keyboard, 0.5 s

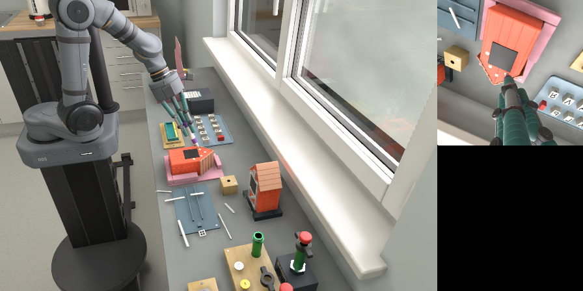R -97 591 909, 40 90 -15, -88 42 22, 16. Camera 1557, 1 58 81, 100 -1 0

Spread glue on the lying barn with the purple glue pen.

> a10 r7 w8 x7
